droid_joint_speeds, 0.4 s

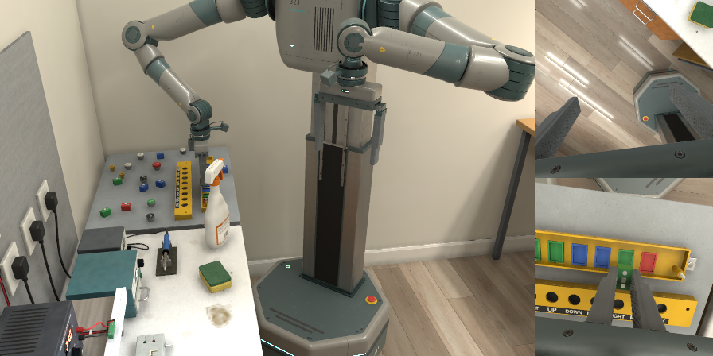R joints 56 62 -123 125 30 -56 -41, 274 -342 74, 1 0 -100, 76 64 0, 19. L joints 74 57 -66 122 88 -103 63, 501 305 443, 0 0 -100, 0 -100 0, 128. Torso joints 930. Base. Camera 1478 745 948, -73 -49 -48, -55 83 -1

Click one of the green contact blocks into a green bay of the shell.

[0.01, -0.03, -0.04, 0.00, -0.03, -0.01, 0.04, 1.00, 0.00, 0.00, 0.00, 0.00, 0.00, 0.00, 0.00, 0.00, 0.000, 0.000, 0.000, 0.000]
